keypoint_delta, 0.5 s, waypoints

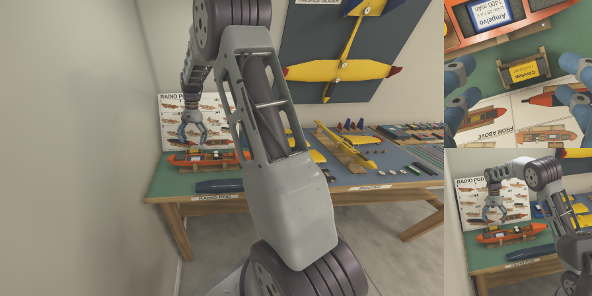R -139 402 590, -5 98 -19, -98 -1 20, 79, tips 19 -47 147, 18 47 147, -18 48 147, -18 -48 147. Base. Head -30 38. Camera 1368, 0 61 79, 100 0 0

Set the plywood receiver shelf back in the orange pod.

R486557493516504571504504519t500500500i500500500m500500500r500500500 B500500500
